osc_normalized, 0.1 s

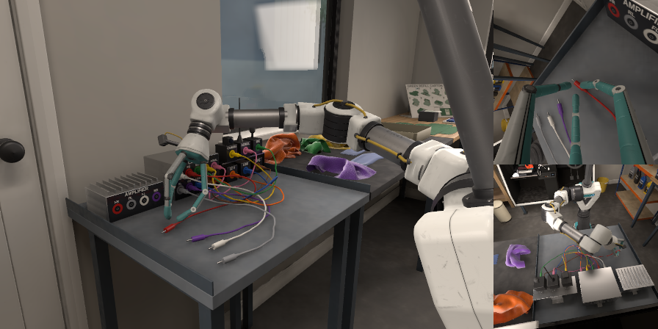R 707 88 37, -16 57 -81, 21 -78 -59, 22, tips 0 -17 199, 15 8 199, -15 9 199. Base. Camera 88 522 357, 64 -72 -26, -75 -66 0

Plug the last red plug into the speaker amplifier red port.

[0.001, 0.003, -0.035, 0.000, 0.000, 0.000, 0.75, 0.000, 0.000, 0.000, 0.000, 0.000, 0.000, 0.000, 0.000, 0.000, 0.000, 0.000, 0.000]
